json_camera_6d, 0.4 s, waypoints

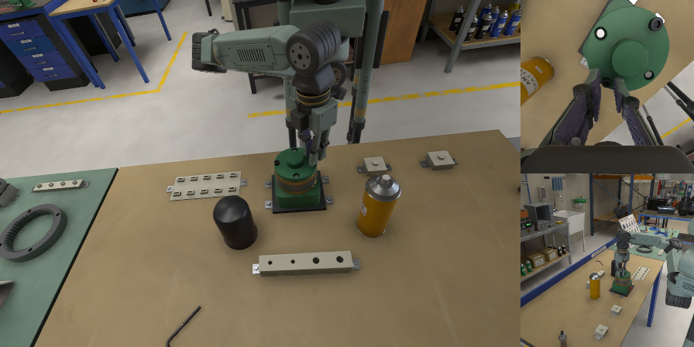R 124 -49 619, 15 65 75, -58 -55 60, 17. Base. Camera 600, -15 -65 -75
{"arm": {"position": [0.124, -0.049, 0.619], "rotation": [-0.798, 0.525, -0.297, -0.584, -0.550, 0.597], "gripper": 0.017}, "base": [0.000, 0.000, 0.000]}

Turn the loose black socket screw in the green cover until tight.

{"arm": {"position": [0.106, -0.090, 0.591], "rotation": [-0.798, 0.523, -0.300, -0.585, -0.552, 0.594], "gripper": 0.056}, "base": [0.000, 0.000, 0.000]}
